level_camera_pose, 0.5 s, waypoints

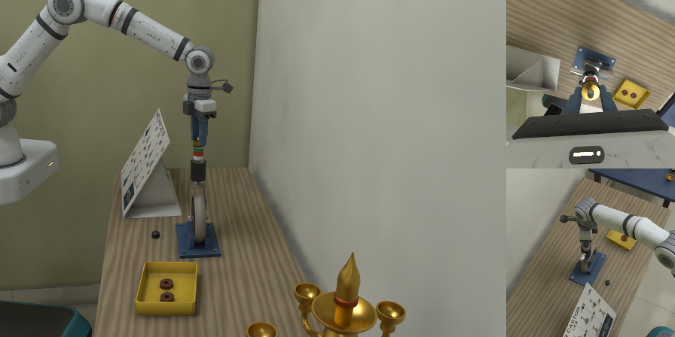R -128 445 1377, 1 100 0, 58 0 -82, 33. Camera 767, 2 36 93, 100 -6 0
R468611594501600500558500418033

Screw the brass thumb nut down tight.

R468611594501600500519500402043
